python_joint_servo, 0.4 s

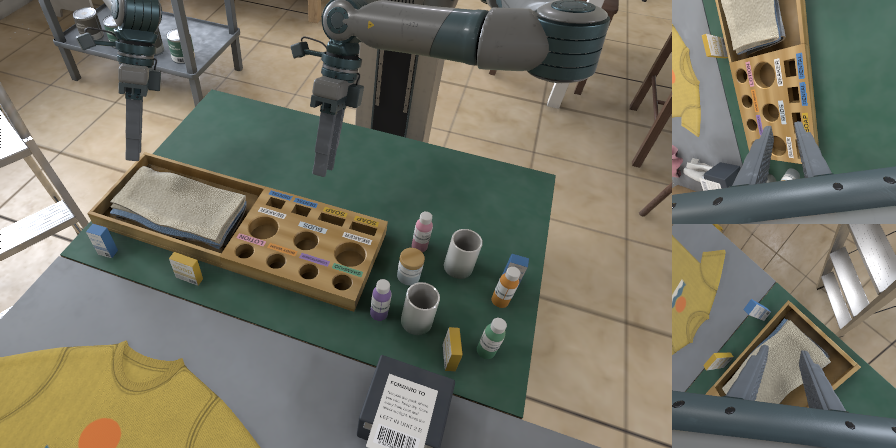R joints 88 58 -84 113 -112 76 -69, 671 -322 898, 48 4 -88, -71 -58 -41, 48. L joints 103 24 -97 120 74 -86 10, 581 46 916, 42 1 -91, -91 -3 -42, 34. Torso joints 591. Camera 1239 329 1579, -61 -24 -76, -38 92 2
right.servo_j([1.535, 1.017, -1.464, 1.976, -1.953, 1.328, -1.205])
right.gripper.move(0.048)
left.servo_j([1.794, 0.410, -1.697, 2.097, 1.296, -1.499, 0.173])
left.gripper.move(0.034)
torso.move(0.591)

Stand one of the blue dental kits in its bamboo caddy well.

right.servo_j([1.580, 0.913, -1.495, 1.763, -1.853, 1.347, -1.607])
left.servo_j([1.816, 0.645, -1.684, 2.103, 1.438, -1.478, -0.064])
